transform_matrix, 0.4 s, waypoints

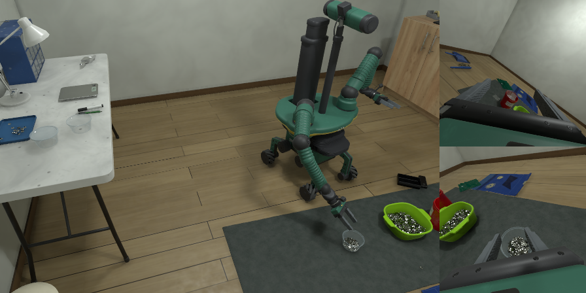R 633 -261 175, 72 29 -63, 38 -93 0, 60. L 223 510 532, 99 8 -11, 11 -94 32, 110. Base. Camera 1292 -1529 1626, -70 40 -59, 50 86 0
right matrix: 0.581 0.377 0.721 0.633 0.236 -0.926 0.294 -0.261 0.779 0.000 -0.627 0.175; gripper: 0.060
left matrix: 0.077 0.108 0.991 0.223 0.334 -0.940 0.077 0.510 0.940 0.325 -0.109 0.532; gripper: 0.110
base: 0.000 0.000 0.000

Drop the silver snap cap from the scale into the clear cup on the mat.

right matrix: 0.581 0.388 0.716 0.608 0.239 -0.922 0.305 -0.271 0.778 -0.006 -0.628 0.208
left matrix: 0.077 0.108 0.991 0.223 0.333 -0.940 0.076 0.510 0.940 0.324 -0.109 0.531
base: 0.000 0.000 0.001
